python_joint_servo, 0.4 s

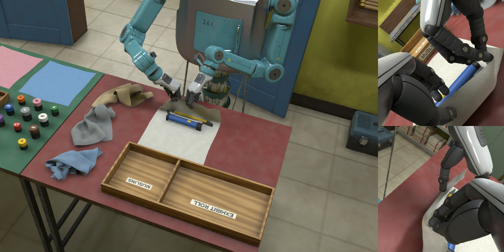R joints 24 28 -28 109 69 -91 -41, 348 -120 843, -21 1 -98, 6 100 -1, 0, tips 14 50 121, 23 51 125, 3 55 126. L joints 13 6 -57 119 -19 -86 40, 351 -27 838, 8 -3 -100, -96 27 -9, 21, tips 15 -29 124, 21 -65 125, 4 -65 125. Torso joints 321. Base. Camera 1647 282 2025, -69 -17 -70, -29 95 6
right.servo_j([0.411, 0.489, -0.494, 1.902, 1.202, -1.583, -0.718])
right.gripper.move(0.000)
right.move_thumb(0.014, 0.050, 0.121)
right.move_index(0.023, 0.051, 0.125)
right.move_middle(0.003, 0.055, 0.126)
left.servo_j([0.228, 0.106, -1.002, 2.081, -0.332, -1.496, 0.699])
left.gripper.move(0.021)
left.move_thumb(0.015, -0.029, 0.124)
left.move_index(0.021, -0.065, 0.125)
left.move_middle(0.004, -0.065, 0.125)
torso.move(0.321)
base.move(0.000, 0.000, 0.000)

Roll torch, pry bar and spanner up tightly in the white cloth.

right.move_thumb(0.019, 0.070, 0.109)
right.move_index(0.019, 0.034, 0.116)
right.move_middle(0.005, 0.044, 0.120)
left.servo_j([0.228, 0.106, -1.002, 2.082, -0.331, -1.495, 0.698])
left.gripper.move(0.013)
left.move_thumb(0.015, -0.034, 0.124)
left.move_index(0.021, -0.061, 0.125)
left.move_middle(0.004, -0.061, 0.125)
